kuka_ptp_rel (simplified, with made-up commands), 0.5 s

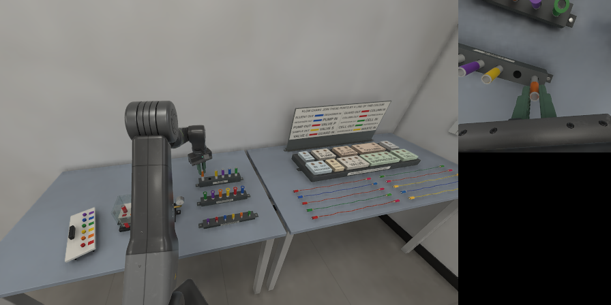R joints 37 52 63 0 65 -29, 513 -422 96, 0 0 -100, 13 99 0, 13. Torso joints 431. Base. Camera -102 -62 691, 62 -55 -56, -67 -74 0

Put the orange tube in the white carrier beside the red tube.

PTP_REL {A1 -2.87, A2 -8.55, A3 0.16, A4 -0.01, A5 8.40, A6 2.86}
GRIP(8.1)
